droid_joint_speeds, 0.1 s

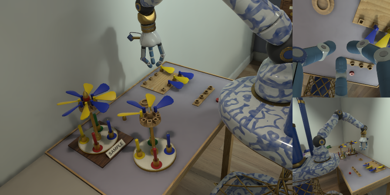R joints -32 40 -29 90 22 59 92, 547 100 190, -6 0 -100, -11 -99 1, 20, tips 0 -18 147, 15 9 147, -15 9 147. Torso joints 562. Base. Camera -209 798 761, 62 -52 -59, -69 -71 -10

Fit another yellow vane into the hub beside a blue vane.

[0.42, 0.51, -0.21, -0.45, 0.48, 0.03, 0.95, 0.86, 0.000, 0.000, 0.000, 0.000, 0.000, 0.000, 0.000, 0.000, 0.000, 0.000, 0.000, 0.000, 0.00]
